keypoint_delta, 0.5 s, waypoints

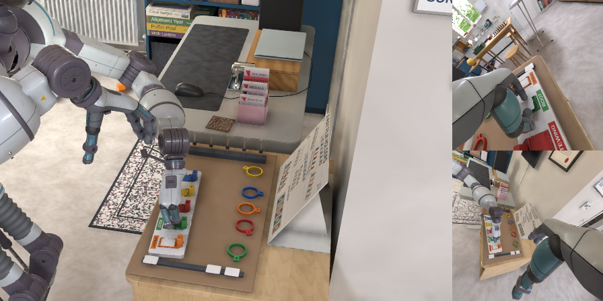R -216 706 1081, 0 100 0, 75 0 67, 119, tips 21 -14 152, 30 130 154, 6 130 155. L -124 1192 1402, 11 99 4, 1 -4 100, 11, tips 24 -35 133, 26 -79 135, 9 -55 81. Camera 1230, 2 55 84, 100 -3 0

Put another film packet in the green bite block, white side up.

R500500500t500500500i500500500m500500500 L500511496499501489500500512t500498499i500504499m500500500
